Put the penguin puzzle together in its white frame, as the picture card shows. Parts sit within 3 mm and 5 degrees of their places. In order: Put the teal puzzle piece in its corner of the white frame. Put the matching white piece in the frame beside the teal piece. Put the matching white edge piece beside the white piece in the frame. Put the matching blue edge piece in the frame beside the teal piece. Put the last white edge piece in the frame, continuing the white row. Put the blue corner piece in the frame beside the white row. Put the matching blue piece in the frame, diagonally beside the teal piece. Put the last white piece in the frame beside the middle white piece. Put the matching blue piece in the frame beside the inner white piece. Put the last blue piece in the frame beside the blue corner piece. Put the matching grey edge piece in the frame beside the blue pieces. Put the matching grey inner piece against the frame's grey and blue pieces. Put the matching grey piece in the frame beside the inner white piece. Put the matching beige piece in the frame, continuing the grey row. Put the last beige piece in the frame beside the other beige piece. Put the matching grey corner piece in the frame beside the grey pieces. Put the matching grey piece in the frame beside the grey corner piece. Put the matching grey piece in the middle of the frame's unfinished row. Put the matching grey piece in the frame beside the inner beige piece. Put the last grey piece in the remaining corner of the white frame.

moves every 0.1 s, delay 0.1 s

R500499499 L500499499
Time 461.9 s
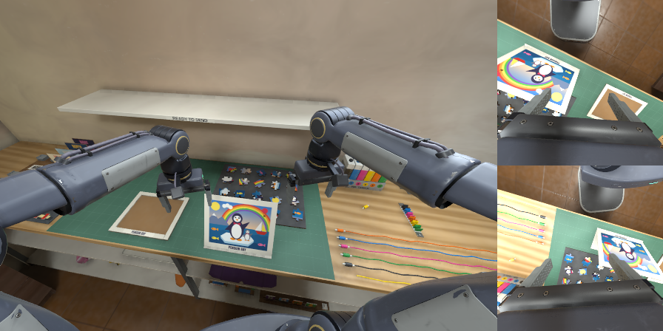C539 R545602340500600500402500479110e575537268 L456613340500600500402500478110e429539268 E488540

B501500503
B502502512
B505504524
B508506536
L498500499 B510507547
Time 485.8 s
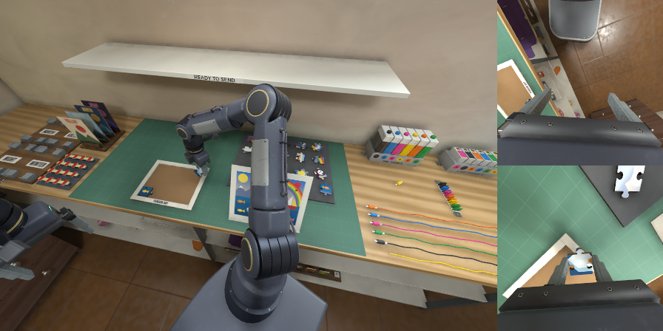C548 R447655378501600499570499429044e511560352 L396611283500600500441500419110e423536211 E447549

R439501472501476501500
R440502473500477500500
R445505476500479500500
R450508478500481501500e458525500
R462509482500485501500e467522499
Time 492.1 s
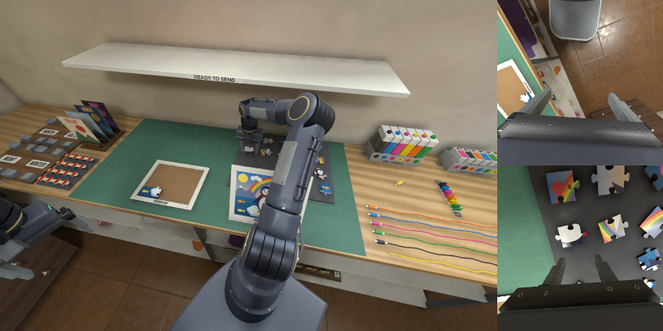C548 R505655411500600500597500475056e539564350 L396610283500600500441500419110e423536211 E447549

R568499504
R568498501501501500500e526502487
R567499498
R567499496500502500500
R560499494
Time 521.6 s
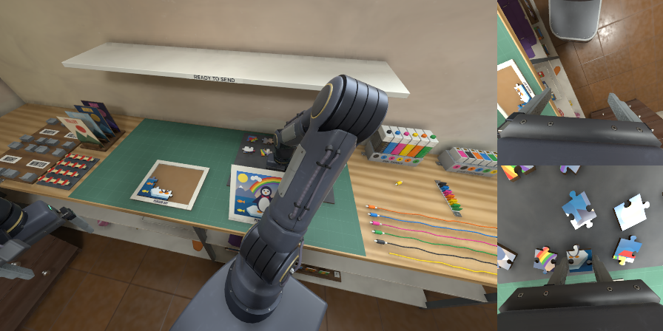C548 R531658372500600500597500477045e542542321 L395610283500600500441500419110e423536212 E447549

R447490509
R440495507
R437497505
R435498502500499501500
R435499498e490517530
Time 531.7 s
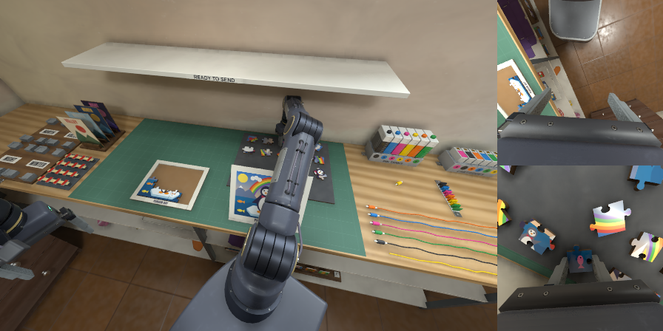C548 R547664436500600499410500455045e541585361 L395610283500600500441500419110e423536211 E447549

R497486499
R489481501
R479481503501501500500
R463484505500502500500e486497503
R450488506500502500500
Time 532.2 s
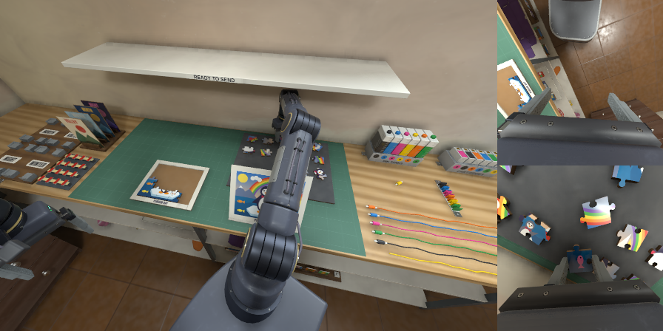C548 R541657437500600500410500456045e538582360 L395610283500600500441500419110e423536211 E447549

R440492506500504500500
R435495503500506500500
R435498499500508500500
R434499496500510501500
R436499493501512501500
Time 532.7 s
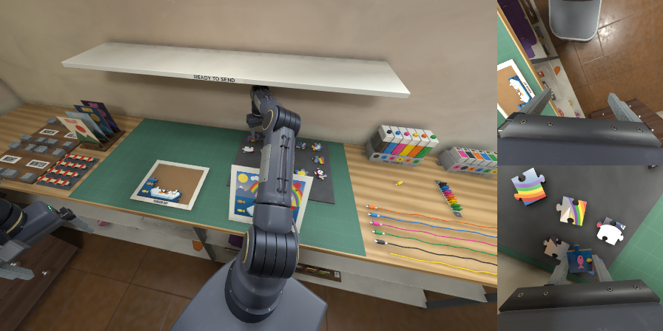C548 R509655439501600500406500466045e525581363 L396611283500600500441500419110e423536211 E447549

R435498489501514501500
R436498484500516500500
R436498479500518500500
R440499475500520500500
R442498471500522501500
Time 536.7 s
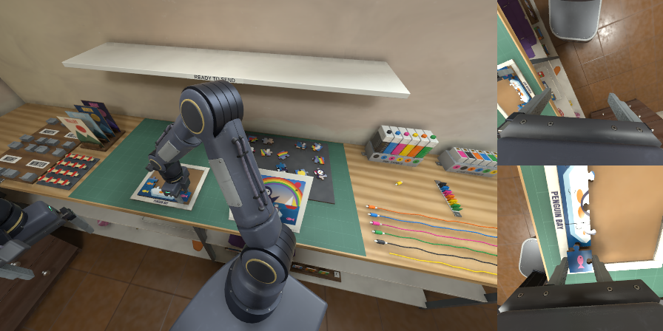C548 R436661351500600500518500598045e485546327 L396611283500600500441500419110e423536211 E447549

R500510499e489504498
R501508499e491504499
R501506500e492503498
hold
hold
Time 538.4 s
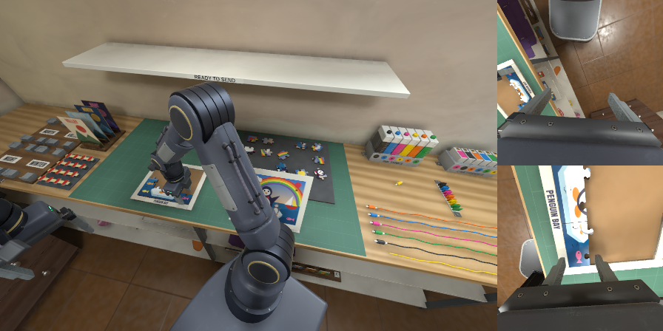C548 R437661352500600500521500598057e481545323 L396611283500600500441500419110e423536212 E447549

R538485521500512500500
R547491526500516500500
R553495528500518500500
R556497528500519500500
R558498527500519499500
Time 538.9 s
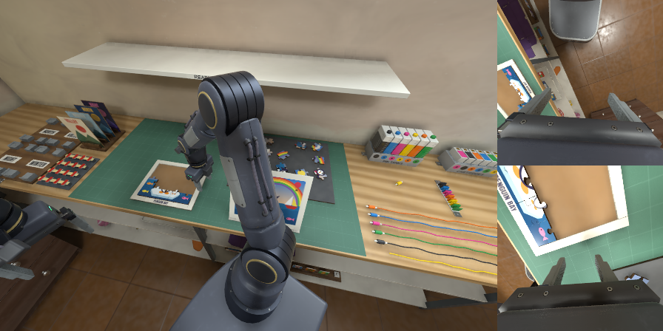C548 R459655364499600500545501589057e494541324 L396610283500600500441500419110e423536211 E447549

R558499525500518499500
R558499524501518500500
R559499523501518500500
R560499522500519500500
R560499521500519499500
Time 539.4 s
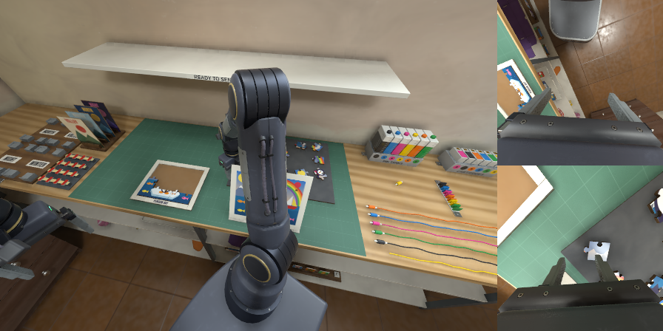C548 R489655378500600500572500570057e506540326 L396610283500600500441500419110e423536211 E447549

R561500519500519499500
R560500516500518500500e515505510
R560499515501518500500e515506511
R558499514501518500500e512507511
R554499511500516499500
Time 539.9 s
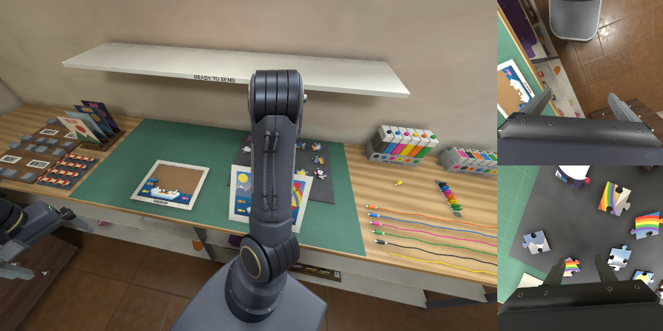C548 R520655388499600500591500541057e513542331 L396611283500600500441500419110e423536211 E447549

R546499508500513499500
R535499505500510500500
R524499503500507500500
R513499502501504500500
R506499500501502499500
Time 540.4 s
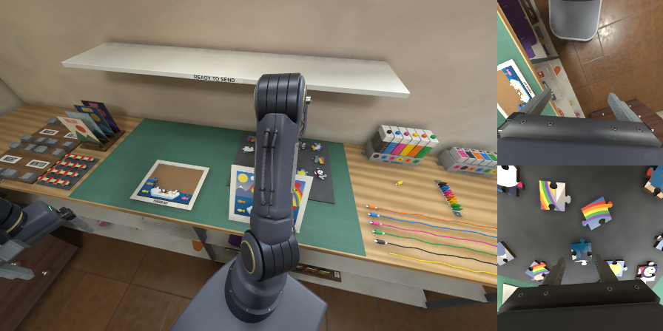C548 R539655392500600500597501523057e517546336 L396610283500600500441500419110e423536211 E447549

hold
R500499499500500500500
hold
hold
R500504498
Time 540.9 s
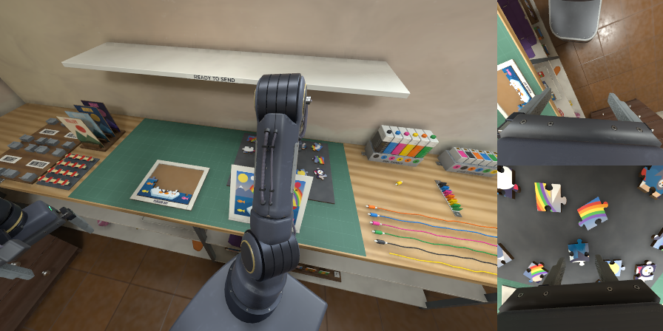C548 R540655392500600500598500522057e517546337 L396610283500600500441500419110e423536211 E447549

R499510498
R499515499
R499516499
R500514499
R500510499
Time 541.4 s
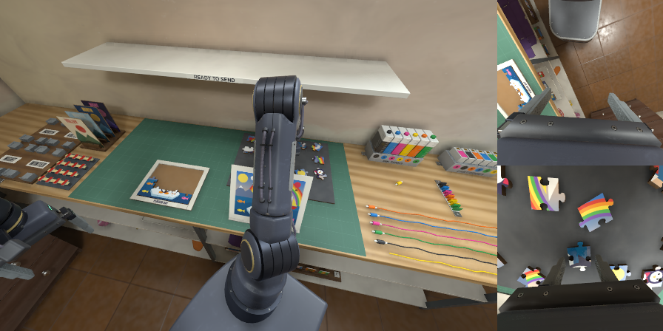C548 R539662392500600500598500522057e516549340 L396610283500600500441500419110e423536211 E447549

R500506499
R500503498
hold
R500499499
hold
R500499499
R500499499500500500460
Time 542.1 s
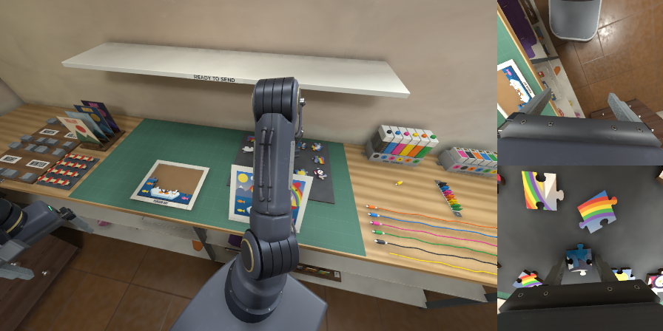C548 R539664392500600500598500522057e516550342 L396610283500600500441500419110e423536211 E447549

R500499499500500500460
R500499499500500500460
hold
R501499499500500500460
R501499499500500500490
R500498499500499500490
R499493498500499500490
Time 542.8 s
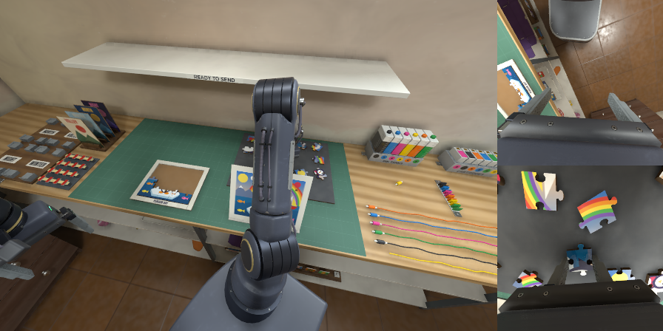C548 R540664392500600500598500522045e516551342 L396610283500600500441500419110e423536211 E447549

R497487498
R489482497501498500500
R477481495500495500500
R462483492500490500500
R448487490500487500500
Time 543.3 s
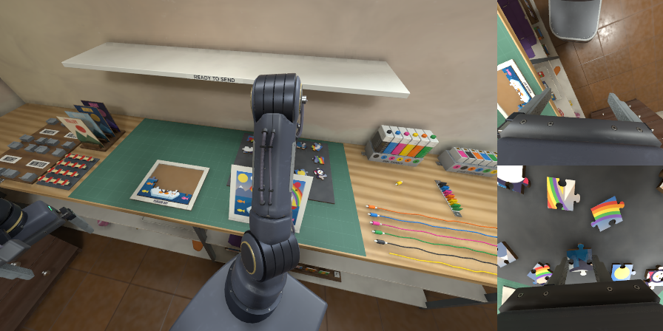C548 R533657391500600500596500528045e515546337 L396610283500600500441500419110e423536211 E447549

R439493489500485500500
R435496488500484500500
R433498488500483500500
R433499488500484500500
R432499488500484501500e481501498
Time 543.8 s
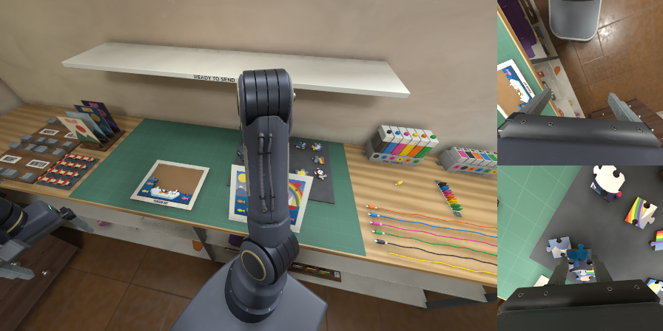C548 R500655385501600500584499554045e508542330 L396610283500600500441500419110e423536212 E447549

R433499487500484501500e480502500
R432499487500483501500
R432499488500483500500
R434499488500483500500
R434499488500484501500
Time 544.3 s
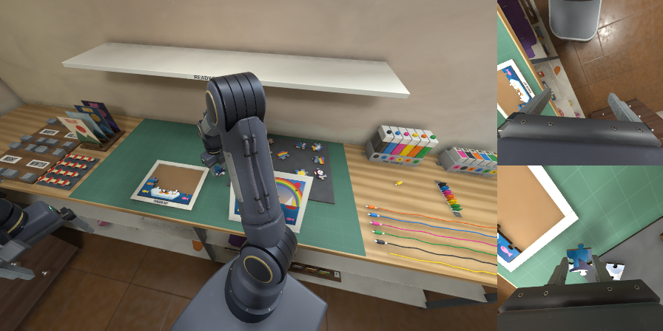C548 R464655379501600500564500576045e496543329 L396611283500600500441500419110e423536211 E447549

R434499488500484501500
R432499488500483500500
R433501488500483500500
R435502488500484501500
R438505489500485501500
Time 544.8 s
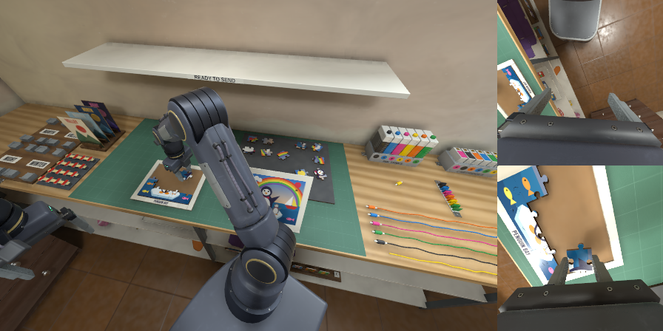C548 R430655373501600500539500592045e478550328 L396611283500600500441500419110e423536211 E447549

R445508490500486501500
R456509492500489500500
R468508494500492501500
R481506496500495501500
R491504498
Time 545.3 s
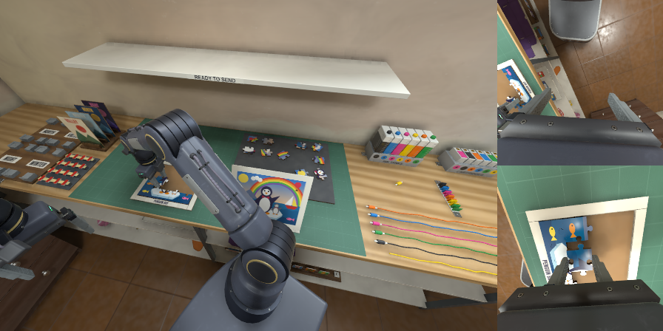C548 R406660368500600500519500598045e462562328 L396611283500600500441500419110e423536211 E447549

R497501499
hold
hold
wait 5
R501502500
R502504500
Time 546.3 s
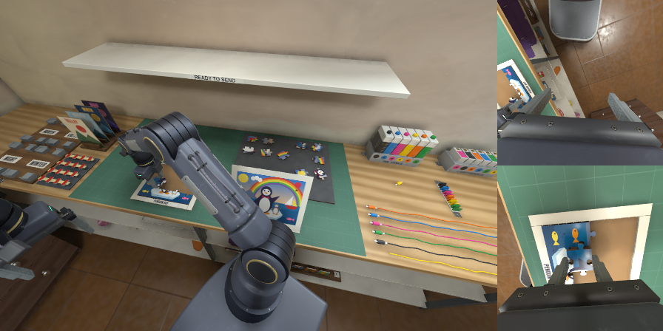C548 R404660368500600499519501598045e461564328 L396611283500600500441500419110e423536211 E447549

R502508500
R501510499
R500507499
hold
hold
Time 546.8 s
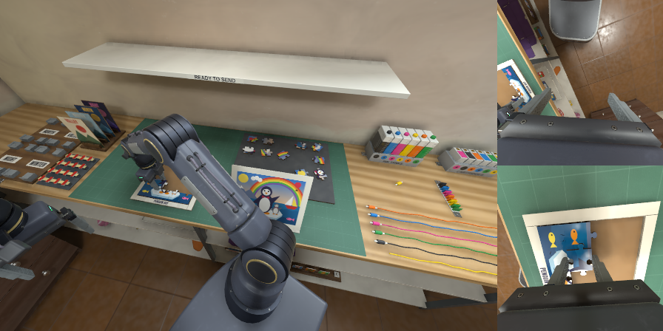C548 R404664368500600499519501598045e460566329 L396611283500600500441500419110e423536211 E447549

hold
R501500499501500500511
hold
hold
hold
hold
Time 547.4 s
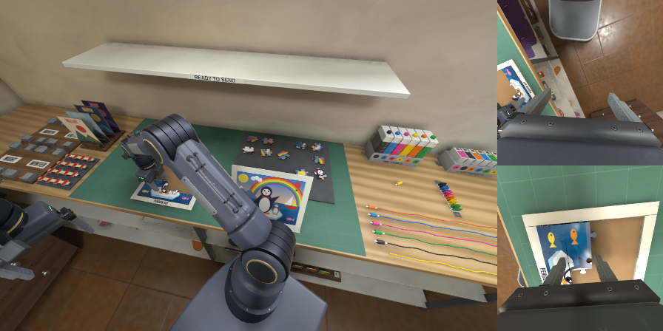C548 R404664368500600500519500598056e460566328 L396611283500600500441500419110e423536211 E447549

hold
R501496500
R502491500
R507485503
R515482507e514490505
R528483515
R541487522
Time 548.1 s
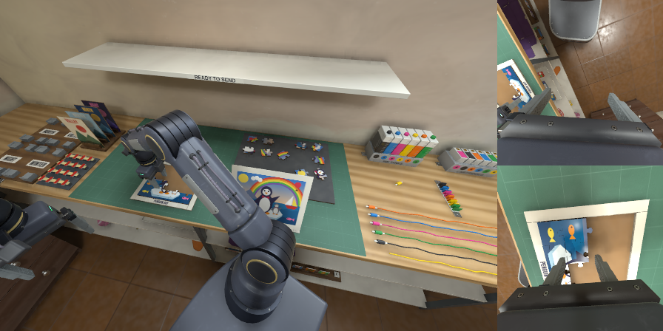C548 R407659370500600500518500598056e463562329 L396611283500600500441500419110e423536211 E447549

R553491528500499500500
R558495531
R561498533
R561499533500499500500
R562499533
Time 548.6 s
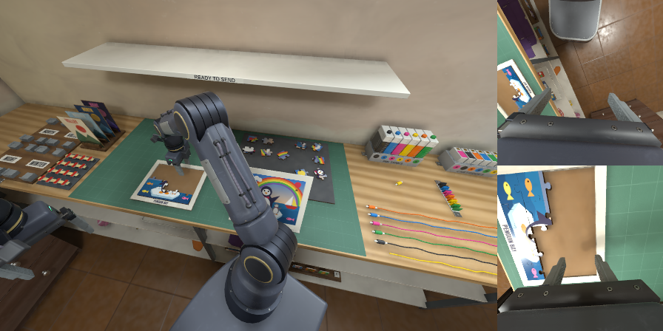C548 R433655385500600500517500598056e478555335 L396611283500600500441500419110e423536211 E447549

R561499532500499499500
R562499532500499499500
R562499532500499500500
R562499532500499500500
R560499532500499500500e527509517
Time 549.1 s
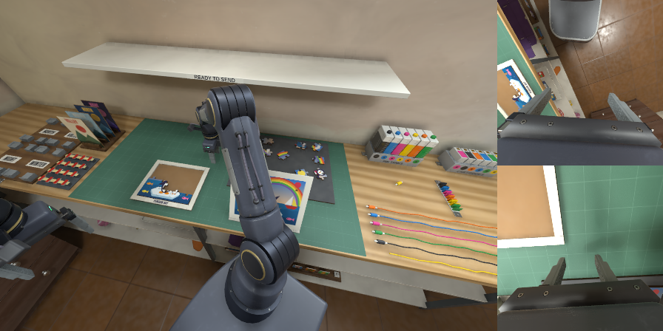C548 R465655403500600500516500599056e493554342 L396611283500600500441500419110e423536211 E447549

R557499531
R554499528500499500500
R545499523
R534499517
R523499512
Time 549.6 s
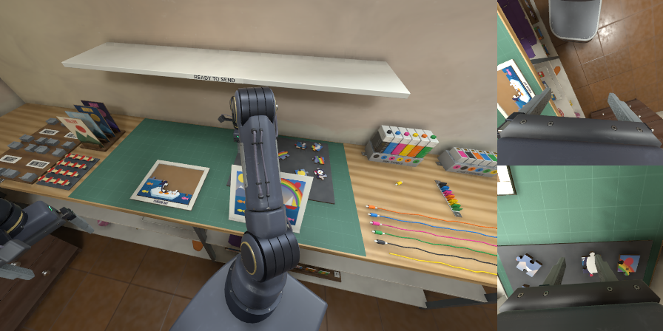C548 R493655418499600499514501599056e505560350 L396611283500600500441500419110e423536211 E447549

R513499506
R506499502
hold
hold
hold
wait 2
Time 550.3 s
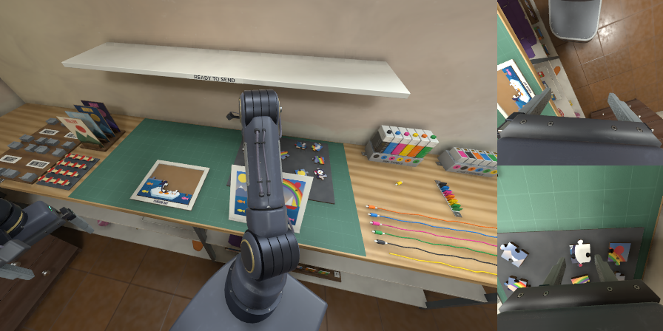C548 R500655422500600500514501599056e508562352 L396611283500600500441500419110e423536211 E447549

hold
R500498498
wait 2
R500499499
R500502499
R501507499
R502512499
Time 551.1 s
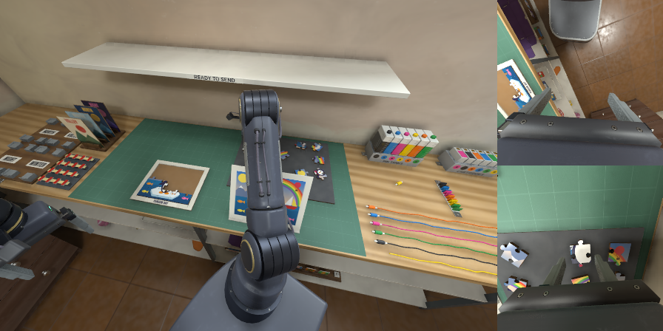C548 R500656422500600500514500599056e507562352 L396611283500600500441500419110e423536211 E447549

R503515499
R502514499
R501512499
R500508498
R500505498
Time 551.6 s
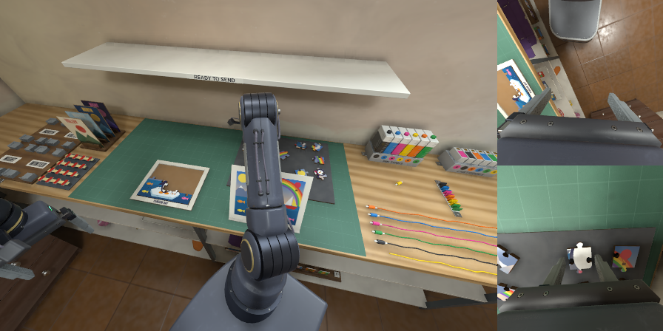C548 R501663422500600499514501599056e507565355 L396611283500600500441500419110e423536211 E447549

hold
hold
hold
R501499499501500500460
R501499499501500500460
R500498499500500500460
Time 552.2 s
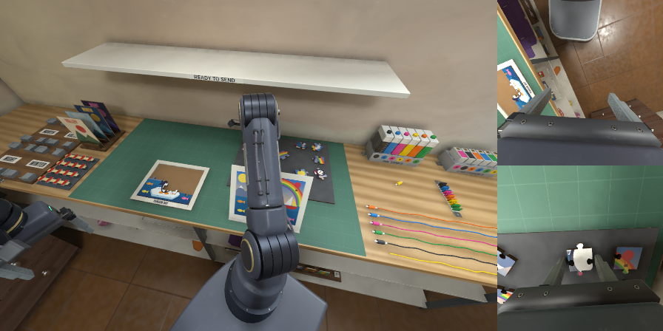C548 R501665422500600500514500599056e507565355 L396611283500600500441500419110e423536211 E447549

hold
R500499499500500500460
R500499499500500500490
R500496498500499500490
R499490498500499500490
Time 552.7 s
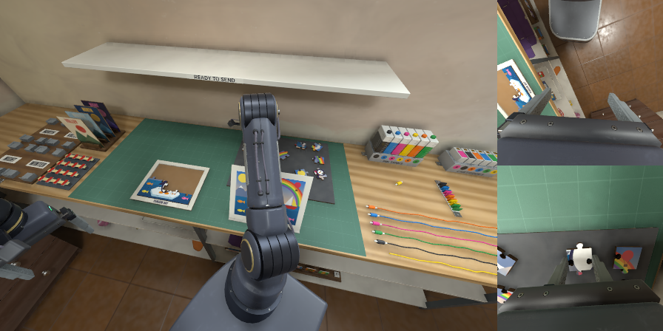C548 R501664422500600500514500599045e507566355 L396611283500600500441500419110e423536211 E447549

R495484495500497500500
R487480491501494500500
R476482483500488500500
R463485476500482500500
R454490470500477500500
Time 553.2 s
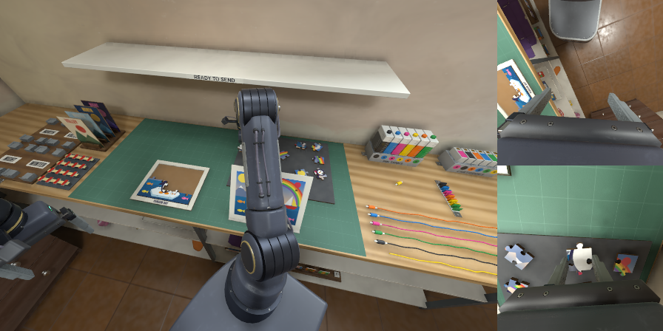C548 R493657417500600500500500600045e506560351 L396611283500600500441500419110e423536211 E447549

R449494466500474500500
R447496465500473500500
R445498464500472500500
R445499464500472500500e486496492
R445499464499473500500
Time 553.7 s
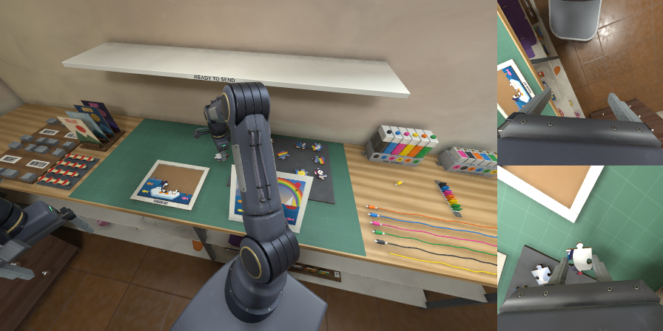C548 R467655400500600500454500589045e500553343 L396611283500600500441500419110e423536211 E447549

R446499465499473500500
R445499464500472501500
R447500465500473501500
R445501464500473500500
R448503467500474500500
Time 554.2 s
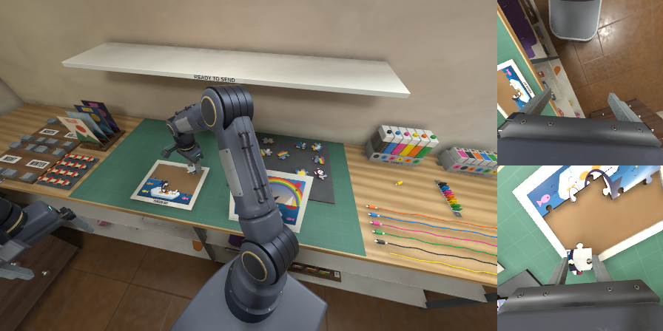C548 R438655381500600500417500556045e490553339 L396610283500600500441500419110e423536211 E447549

R452506468500476500500
R461508474500480501500
R470509479500484501500
R480508487500489501500
R489505492500494500500
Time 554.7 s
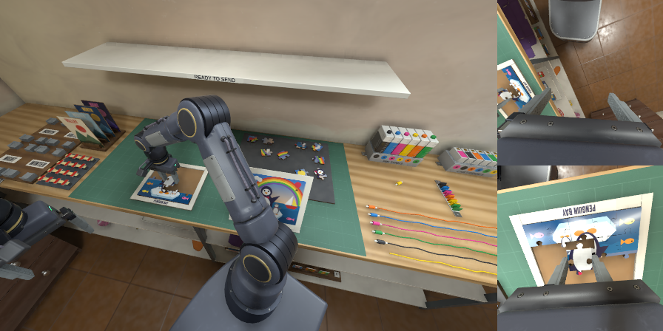C548 R417659368500600500402500522045e477558337 L396610283500600500441500419110e423536211 E447549

R495502496
hold
hold
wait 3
R502500500
hold
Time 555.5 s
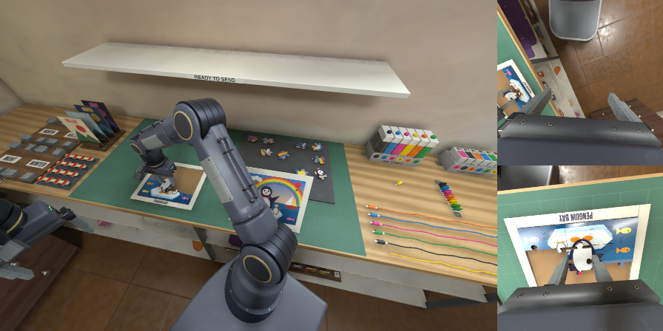C548 R415660366500600500402500519045e475559337 L396610283500600500441500419110e423536211 E447549

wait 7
R501501500
R501504501
R501508501
R501509500
R501506499
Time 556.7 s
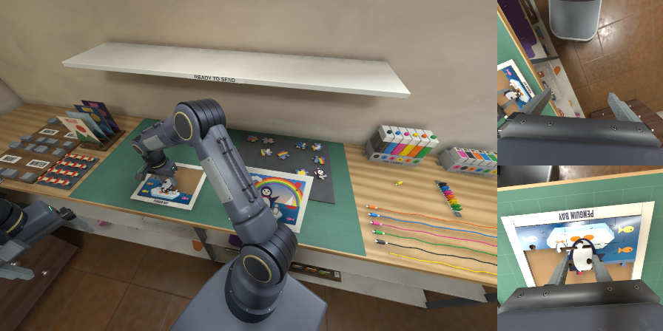C548 R415662367500600500402500519045e474560338 L396610283500600500441500419110e423536211 E447549

R501502499
hold
hold
hold
R500499499500500500511
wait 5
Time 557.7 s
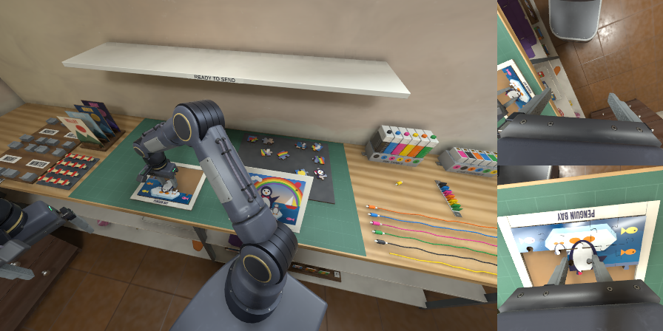C548 R415664367500600500402500519045e474561338 L396610283500600500441500419110e423536211 E447549

hold
hold
hold
hold
R501496500e503500503
R501491501501499500500
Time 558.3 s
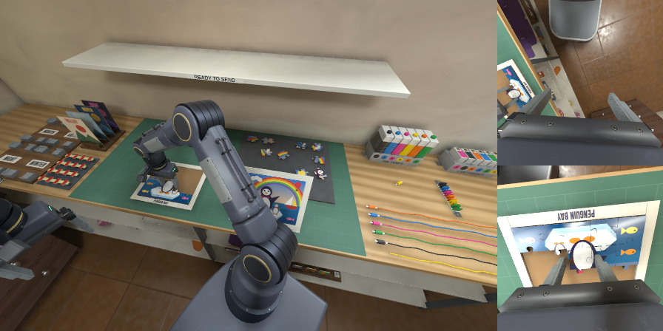C548 R415664367500600500402500519056e474561338 L396610283500600500441500419110e423536211 E447549

R505486506501497500500
R509483513500492500500
R517483525500486500500
R526487537500481500500
R535491546500476500500
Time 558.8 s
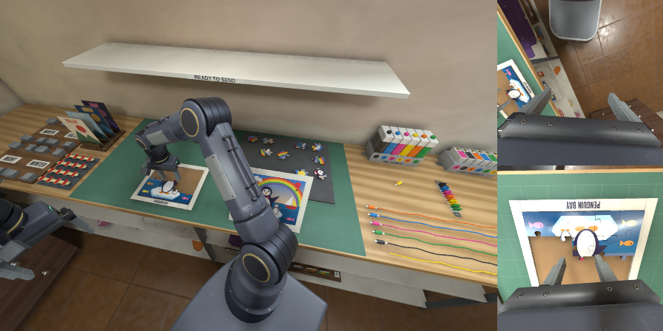C548 R419658373500600500400500508056e479560340 L396611283500600500441500419110e423536211 E447549

R541495548500474500500
R546497549500474500500
R550498548500474500500
R550499544500476500500
R554499542500477500500
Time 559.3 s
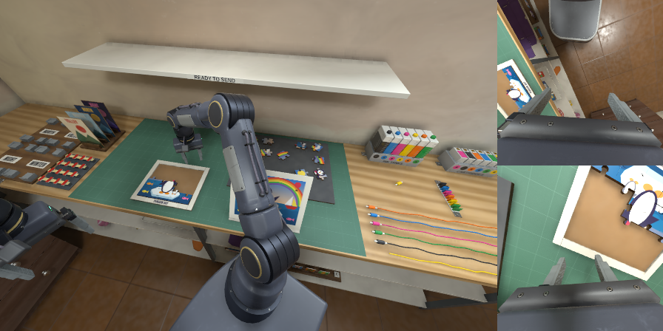C548 R440655398500600500407500464056e492563350 L396611283500600500441500419110e423536211 E447549

R556500539500478500500
R557500535500479500500e530511512
R560499533501480500500e531511511
R560499529501482500500
R562498526501483500500
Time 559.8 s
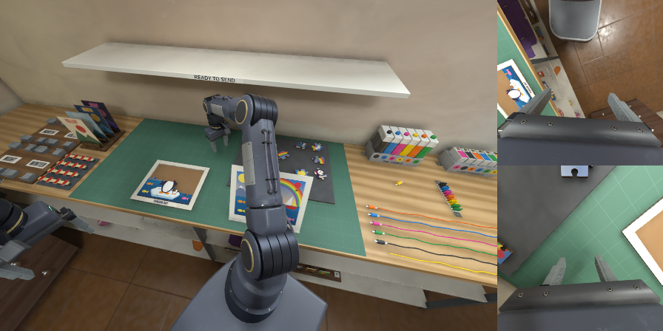C548 R469655419500600500428499431056e508568357 L396611283500600500441500419110e423536211 E447549

R564499523500484500500
R564499519500486500500
R565499517500487500500
R566499513501488499500
R567499510501489499500
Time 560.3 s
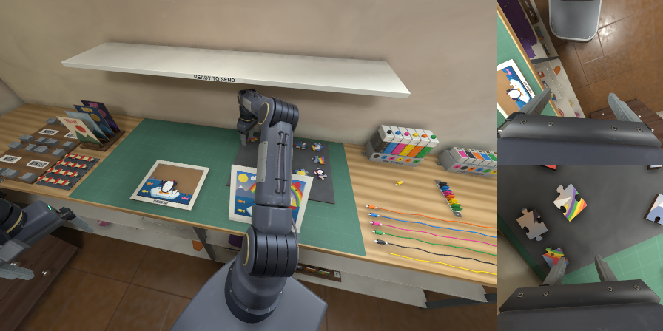C548 R502655431499600500449499414056e522572359 L396610283500600500441500419110e423536211 E447549

R566498506500491500500
R567499503500492500500
R567499500500493500500
R569499497500494500500
R563499495500496500500
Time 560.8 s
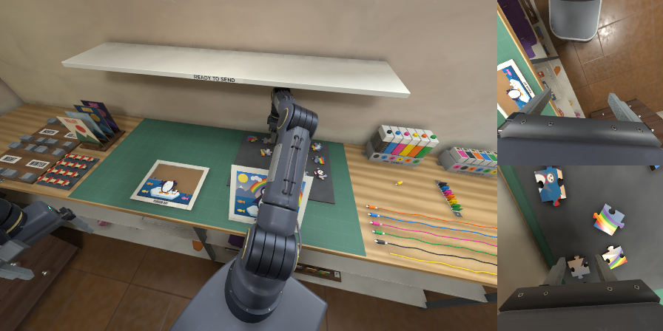C548 R537655435500600500464499407056e536578359 L396610283500600500441500419110e423536211 E447549

R560499492501497499500
R550499491
R538499492
R525499494500500500500
R514499496
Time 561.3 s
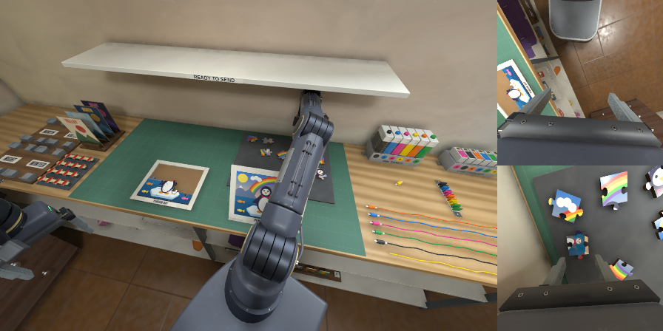C548 R565655433500600500468500405056e547583357 L395610283500600500441500419110e422536211 E447549

R506499497
hold
R500498499
hold
hold
